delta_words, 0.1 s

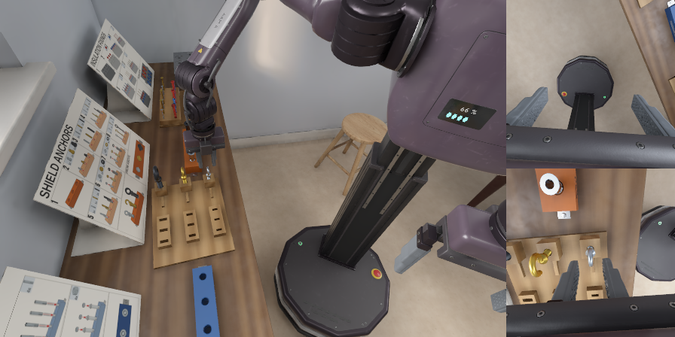R -115 614 567, 0 100 0, 97 0 26, 30. L 276 345 120, 0 100 0, -92 0 39, 110. Base. Camera 730, 4 75 67, 100 -5 0

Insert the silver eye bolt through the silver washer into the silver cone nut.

R down 5 tipaway 0 L right 0 tipaway 0 B500500500
